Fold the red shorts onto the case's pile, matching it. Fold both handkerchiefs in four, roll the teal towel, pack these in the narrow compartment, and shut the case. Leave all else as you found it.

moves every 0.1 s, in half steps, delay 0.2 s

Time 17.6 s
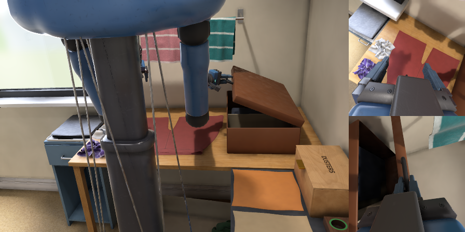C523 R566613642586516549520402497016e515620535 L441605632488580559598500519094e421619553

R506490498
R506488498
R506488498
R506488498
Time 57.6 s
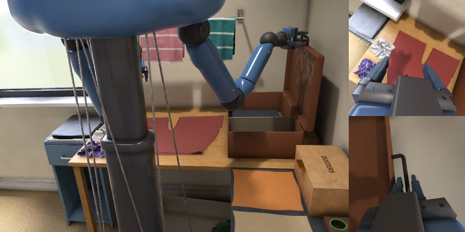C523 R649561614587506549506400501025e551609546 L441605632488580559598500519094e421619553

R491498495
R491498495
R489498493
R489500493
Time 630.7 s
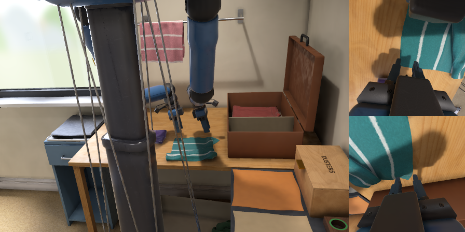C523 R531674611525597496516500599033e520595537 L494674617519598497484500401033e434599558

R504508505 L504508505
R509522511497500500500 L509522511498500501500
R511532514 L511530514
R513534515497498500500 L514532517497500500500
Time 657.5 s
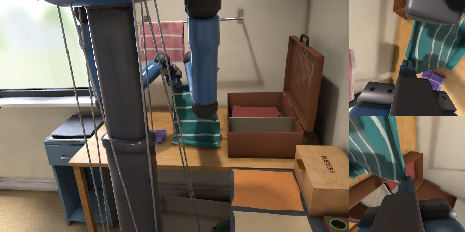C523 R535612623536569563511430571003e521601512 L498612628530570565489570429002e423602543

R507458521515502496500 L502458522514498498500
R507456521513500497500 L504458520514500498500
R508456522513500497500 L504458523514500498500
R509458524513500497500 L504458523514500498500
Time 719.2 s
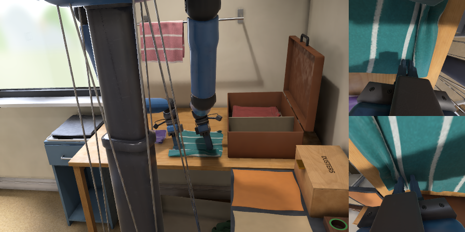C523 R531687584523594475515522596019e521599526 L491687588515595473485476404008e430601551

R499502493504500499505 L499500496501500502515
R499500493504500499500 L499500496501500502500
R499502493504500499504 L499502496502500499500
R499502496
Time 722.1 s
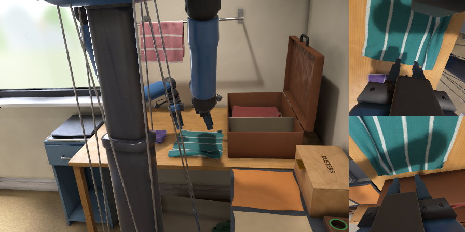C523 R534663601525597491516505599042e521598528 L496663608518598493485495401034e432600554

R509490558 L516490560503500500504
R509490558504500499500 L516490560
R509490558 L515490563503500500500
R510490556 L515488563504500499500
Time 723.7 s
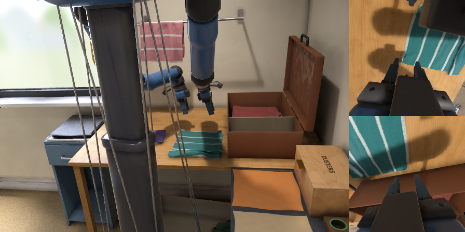C523 R539658633525597496516500599042e523583557 L504658641519598497485500401042e447590579

hold
hold
R500500500 L500500500
R498508501e500508503 L500510500e501508502
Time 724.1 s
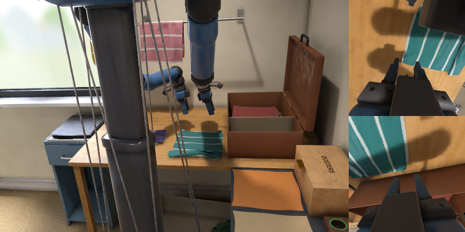C523 R540658633525597496516500599042e523583558 L504658642519598497485500401042e447590579

R498524501e498524501 L500524500e500524500
R500540500e500536500 L500540500e500538500
R500550500e500540503 L500550500e501540502
R500548500e500538503 L500548500e501540502
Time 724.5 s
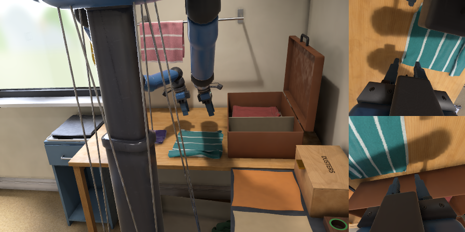C523 R539662633525597496516500599042e523588558 L504662642519598497485500401042e448594579

R500542500e501538502 L500542500e501540502
R500536500e500540500 L500536500e500540500
R500536500e500542500 L500534500e500540500
R500530497e500544497 L500530500e499542498
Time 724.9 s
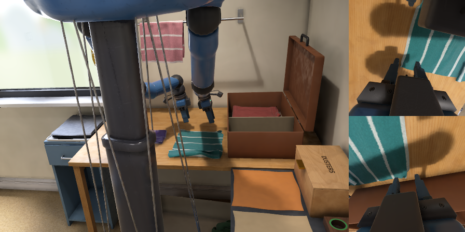C523 R539673633525597496516500599042e523596558 L504673642519598497485500401042e448603579

R500516497e499532496 L500516500e499530498
R500504500e499512498
Re500500503
hold
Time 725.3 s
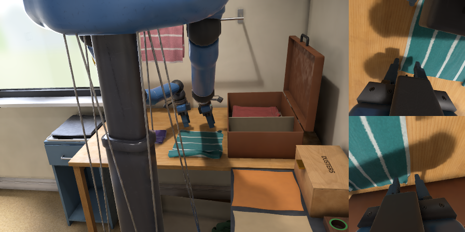C523 R539678633525597496516500599042e523603558 L504678642519598497485500401042e447609579

hold
R498512501 L500514500
R500524503497498500500 L500526500498500501500
R500528503 L500528500
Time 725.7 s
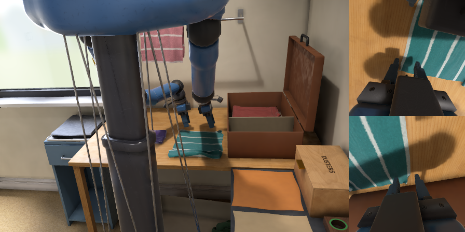C523 R539678633525597496516500599042e523602558 L504678642519598497485500401042e448609579

R498528501 L501526502
R498526501 L500528500500502500500
R498524501 L500526500
R498514501 L500516500
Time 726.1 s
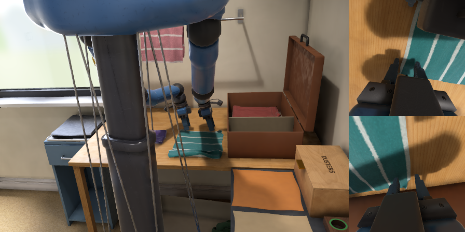C523 R539685634525597495516501599042e523599562 L504685642518598496484499401042e449607581

L500504500
hold
hold
hold
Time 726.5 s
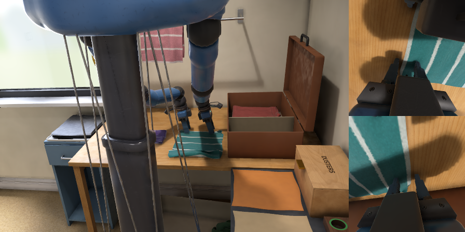C523 R539687634525597495515501599042e523597564 L504687642518598496484499401042e449607582

hold
hold
R500498497 L499498498
hold
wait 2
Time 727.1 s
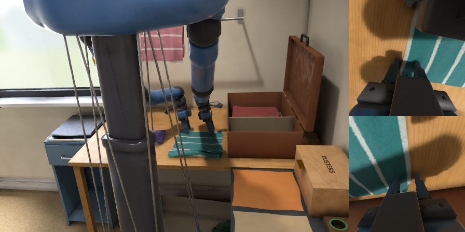C523 R539687634525597495515501599042e523598563 L504687642518598496484499401042e449607581

R500500500
L500500500
R500502500 L500502500
R502504499 L500504500
hold
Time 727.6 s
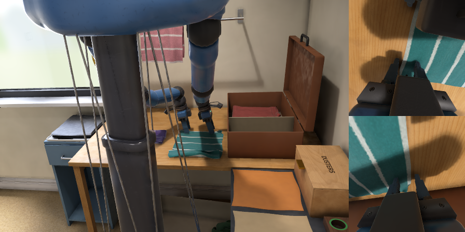C523 R539687634525597495515501599042e523598564 L504687642518598496484499401042e449607581

R500502500
R500502500 L502502499
R500502500
hold
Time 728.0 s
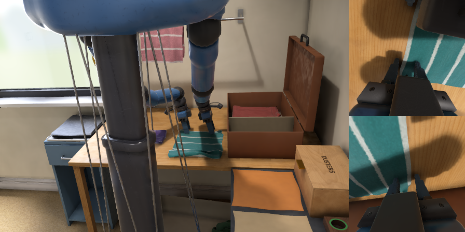C523 R539688634525597495516501599042e523597564 L504688642518598496484499401042e450607582

L500500500
R500500500
hold
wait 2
L500500500
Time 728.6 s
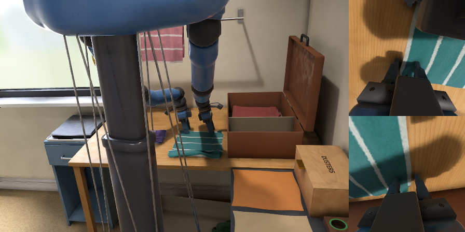C523 R539688634525597495515501599042e523597564 L504688642518598496484499401042e450607582

R502502499 L500502500
hold
hold
R500504500 L500504500
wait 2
R502504499497500500495 L500504500497500500495
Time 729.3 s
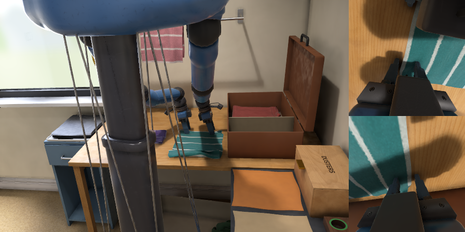C523 R539688634525597495516501599042e523597565 L504688642518598496484499401042e450606582

hold
R500506500500500500500 L500504500500500500500
hold
R502506499 L502502499
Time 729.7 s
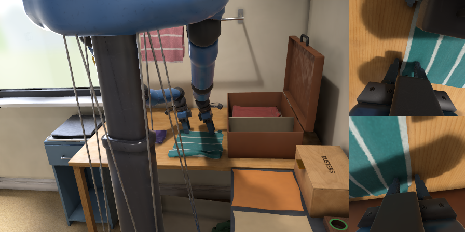C523 R539688634525597494516502599042e523595566 L504688642518598495484498401038e450606583

hold
R502504499500500500495 L500504500500500500495
hold
R500506500502498499496 L500504500500500500496
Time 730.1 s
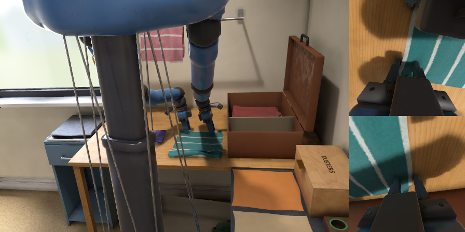C523 R539688634525597494516502599032e523596566 L504688641518598495484498401032e450606582

hold
R500506500500500500497 L501504502500500500497
hold
R501506502500500500497 L501504502502500499497
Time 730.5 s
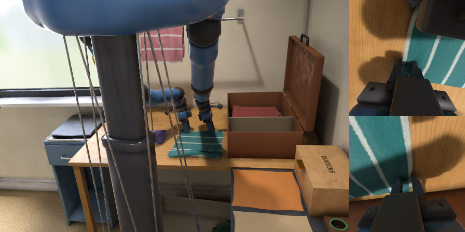C523 R539688633526596494515502599026e523596566 L504688641518598495484498401026e450606583

hold
R502506499502500499497 L500504500500500500500
R500504500503500500490
L501506502
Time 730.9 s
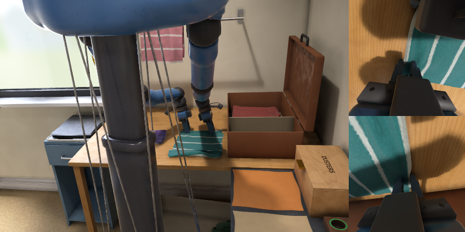C523 R539688634526596494515502599020e523596566 L505688641518598495484498401023e450606582

R503506500500500500509
hold
hold
L500504500
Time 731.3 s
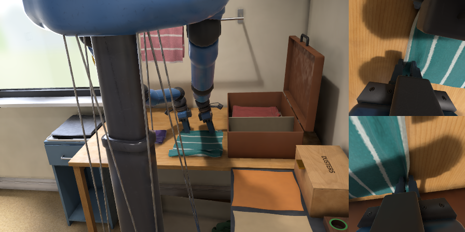C523 R539688634525597494515502599013e523596565 L505688641518598495484498401023e450606583

hold
L500506500
hold
hold
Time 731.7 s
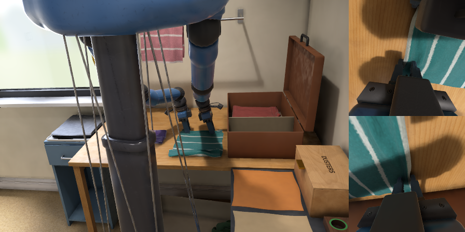C523 R539688634525597495515502599022e523596566 L505688641518598495484498401023e450606582

hold
hold
L500504500
hold
L500506500
hold
hold
hold
hold
hold
hold
L500504500
hold
L500506500
hold
hold
hold
hold
hold
hold
hold
L500504500
hold
L500506500
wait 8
L500504500
hold
L500506500
hold
hold
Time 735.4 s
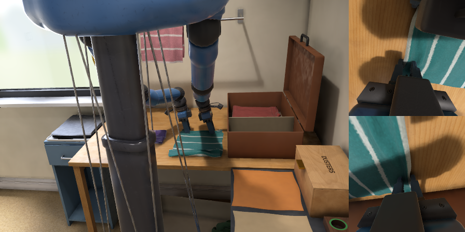C523 R539688634525597495515502599022e523596566 L505688641518598495484498401023e450606582

R500506497500500500496 L500506500500500500496
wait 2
L500504500500500500505
R502506499500500500497
hold
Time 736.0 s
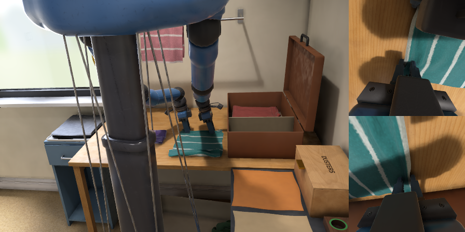C523 R539688634525597495515502599018e523596565 L505688641518598495484498401017e450606582

R500506500500500500497 L500506500500500500496
hold
L500506503500500500497
hold
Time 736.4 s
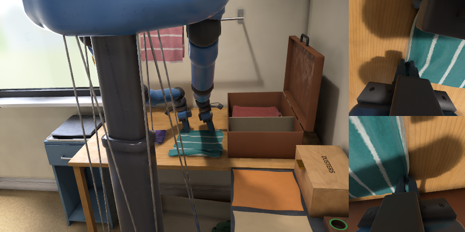C523 R539688634525597495515502599013e523596565 L505688641518598495484498401013e450606582

hold
R500508500 L500506500
hold
hold
R500506500 L498506501500500500503
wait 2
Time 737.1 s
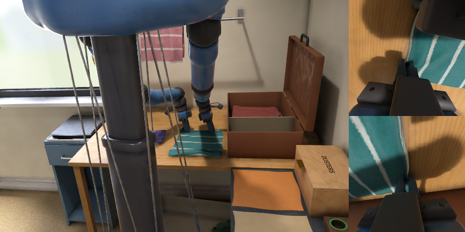C523 R539688634525597495515502599013e523596565 L505688641518598495484498401011e450606582

hold
R502508499 L500506500500500500497
hold
R500506500
hold
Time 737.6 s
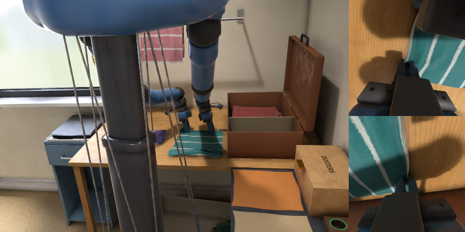C523 R539688634525597495515502599013e523596565 L505688642518598495484498401012e450606582

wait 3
R500508500
hold
hold
R500506500
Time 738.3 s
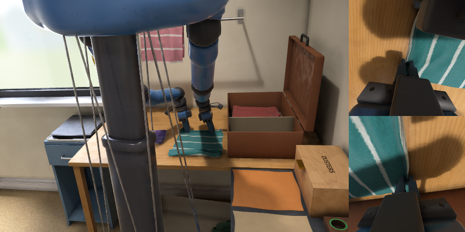C523 R539688634525597495515502599013e523596566 L505688641518598495484498401011e450606582

hold
hold
hold
hold
R502508499
L500504500
R500506500
L500506500
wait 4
R502508499
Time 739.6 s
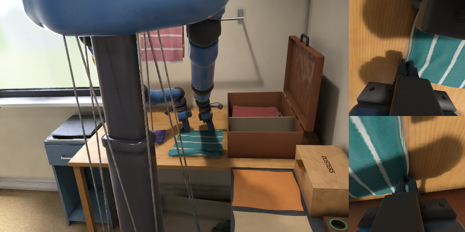C523 R539688634525597495515502599013e523596565 L505688641518598496484498401011e450606582

hold
R500506500
hold
hold
R502508499
hold
R500506500
hold
L500508500
L500506500
R502508499
hold
R502506499
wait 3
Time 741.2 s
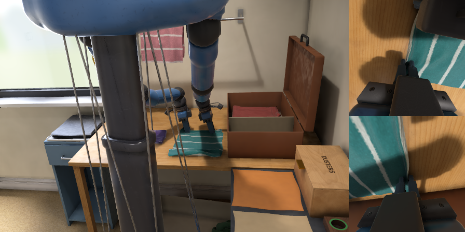C523 R539688634525597495515502599013e523596565 L505688641518598495484498401011e450606582

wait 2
R500506500499500498497 L500506500500500500497
R500506500499500498505
R502506499500500500500
hold
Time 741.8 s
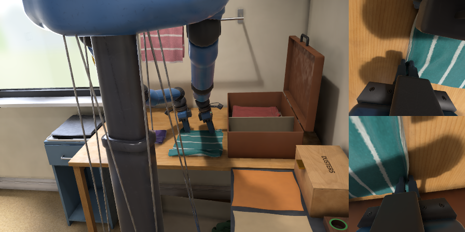C523 R539688634526596494515502599013e523596566 L505688641518598496484498401010e450606582

R502508499500500500497 L500506500500500500497
hold
R502508499500500500497
hold
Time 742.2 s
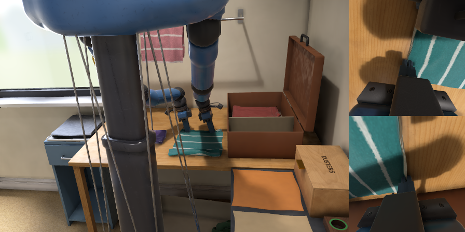C523 R539688634525597494515502599003e523596566 L505688642518598496484499401003e450606582

hold
R500508497500500500505
R500506497
R502504499 L497504500
R502502499 L497502500
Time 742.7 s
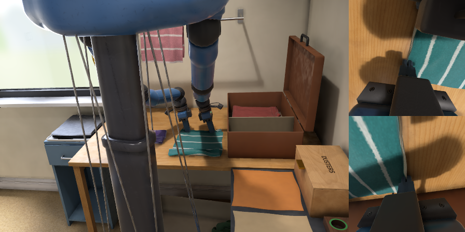C523 R539688634525597495515501599002e523596565 L505688642518598496484499401003e450606582

L499500498
R500500497
L500500500
hold
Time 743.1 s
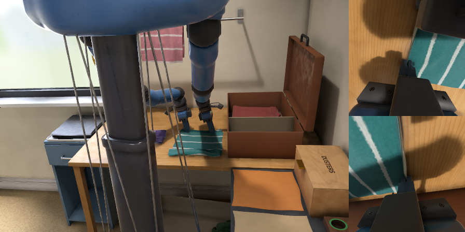C523 R540688634525597495515502599002e523597565 L505688641518598496484498401003e450607582

hold
hold
R501494507503500497500 L499492506504500499500
R502488514509500498500 L500486513509500498500
R501484517510502500500 L500484516509500498500
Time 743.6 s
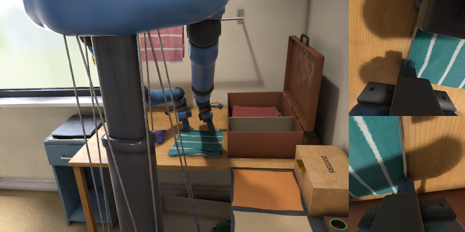C523 R540688634525597495515501599002e523597564 L505688642518598496484499401003e449607581

R503484516509502498500 L503482516509500498500
R503482516510500497500 L502482514510500500500
R501484517510500497500 L502484514512500498500
R501484517510500497500 L502484514512500498500
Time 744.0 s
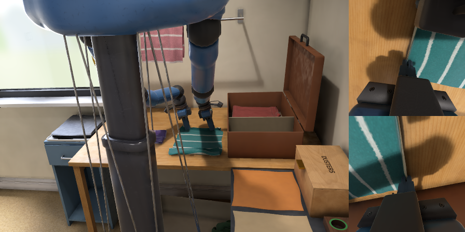C523 R540684638527596501516494599002e523600561 L505684645520598503484506401003e448608580

R501484517510500500500 L500484513509500498500
R502492509 L501490507
R503496503502500499500 L500496503503500500500
R500500500
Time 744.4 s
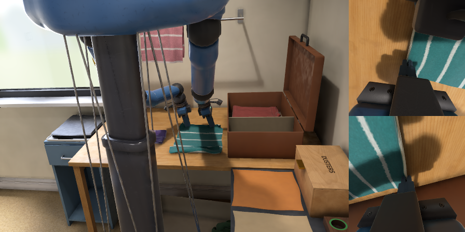C523 R540681641528596508516487598002e523601560 L505681648521597510484513402003e447609578

hold
hold
hold
R501500520510500500500 L500502518509498498500
